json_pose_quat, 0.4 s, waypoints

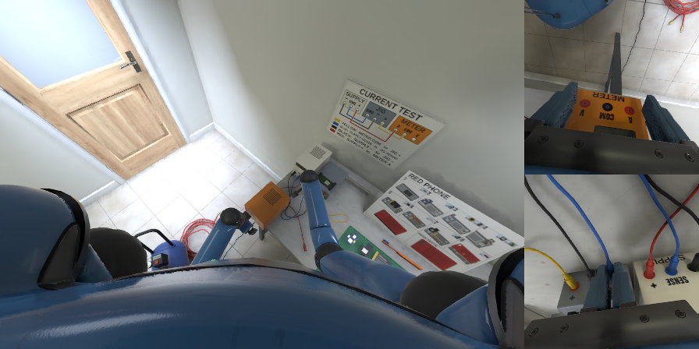R 557 -195 59, 28 -22 -93, 63 78 0, 10. L 330 109 64, 20 -16 -97, 62 78 0, 94. Base. Camera 99 9 906, 52 6 -85, 12 -99 0
{"right": {"position": [0.557, -0.195, 0.059], "rotation": [0.171, 0.329, 0.927, -0.060], "gripper": 0.010}, "left": {"position": [0.330, 0.109, 0.064], "rotation": [0.123, 0.326, 0.936, -0.045], "gripper": 0.094}, "base": [0.000, 0.000, 0.000]}

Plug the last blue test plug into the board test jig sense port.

{"right": {"position": [0.560, -0.194, 0.047], "rotation": [0.171, 0.329, 0.927, -0.056], "gripper": 0.000}, "left": {"position": [0.329, 0.109, 0.064]}, "base": [0.000, 0.000, -0.001]}
